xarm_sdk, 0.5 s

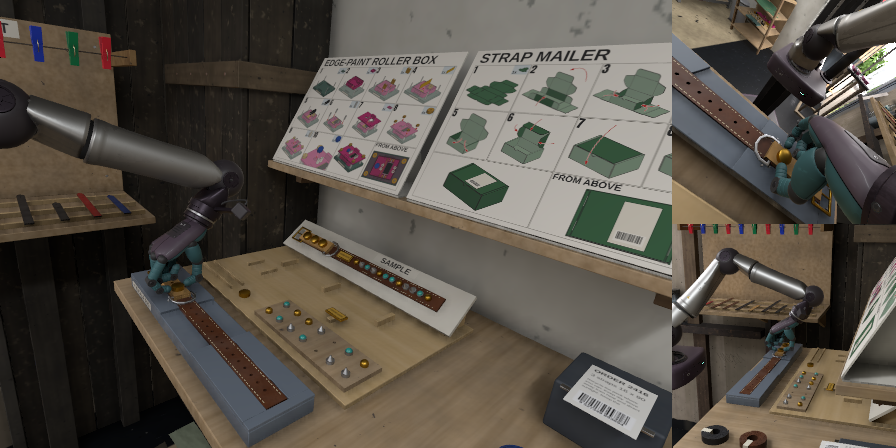R 478 67 34, 0 1 -100, -100 -6 0, 13, tips 17 27 106, 18 66 108, 7 43 74, -10 41 65, -21 38 58. Base. Camera 207 -605 402, 69 66 -30, 71 -70 8
arm.set_servo_cartesian([478.4, 67.1, 34.4, -179.7, 0.4, -86.8])
arm.set_gripper_position(112)
arm.move_thumb(17.3, 27.1, 106.4)
arm.move_index(17.6, 66.4, 107.6)
arm.move_middle(6.6, 43.1, 74.0)
arm.move_ring(-9.8, 40.9, 64.9)
arm.move_little(-21.3, 38.2, 58.5)
base.move(0.0, 0.0, 0.0)

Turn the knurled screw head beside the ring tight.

arm.set_servo_cartesian([478.3, 67.0, 34.8, -179.8, 0.4, -73.3])
arm.set_gripper_position(108)
arm.move_thumb(17.3, 27.5, 106.2)
arm.move_index(17.7, 65.5, 107.6)
arm.move_middle(6.6, 43.2, 74.1)
arm.move_ring(-9.8, 39.9, 65.9)
arm.move_little(-20.5, 38.4, 59.4)
